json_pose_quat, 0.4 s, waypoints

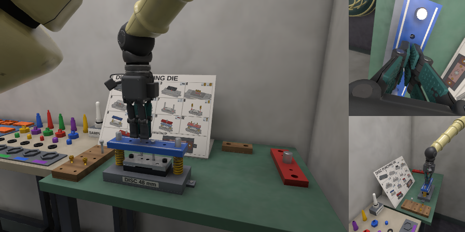R 556 -293 934, 0 0 -100, 98 -21 0, 4. Base. Camera 21 -428 1114, 97 8 -24, 8 -100 0
{"arm": {"position": [0.556, -0.293, 0.934], "rotation": [0.000, -0.778, -0.628, 0.001], "gripper": 0.004}, "base": [0.000, 0.000, 0.000]}

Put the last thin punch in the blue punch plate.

{"arm": {"position": [0.556, -0.293, 0.924], "rotation": [0.000, -0.777, -0.630, 0.002], "gripper": 0.000}, "base": [0.000, 0.000, 0.001]}
